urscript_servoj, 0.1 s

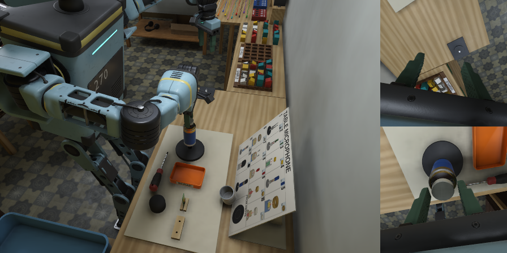R joints 97 12 -98 99 -96 83 -94, 391 10 198, 0 -1 -100, 3 -100 1, 46. L joints 120 62 -96 116 -79 95 -76, 399 305 366, 2 0 -100, -77 63 -1, 62. Torso joints 501. Base. Camera 582 -687 889, -18 68 -71, 97 24 -2
servoj([1.6869, 0.2047, -1.7031, 1.7239, -1.6821, 1.4465, -1.6371]) # right
rq_move(149) # right
servoj([2.0883, 1.0890, -1.6674, 2.0243, -1.3742, 1.6648, -1.3182]) # left
rq_move(111) # left
set_torso([0.501])
set_base([0.000, 0.000, 0.0000])

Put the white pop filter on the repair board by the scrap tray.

rq_move(159) # right
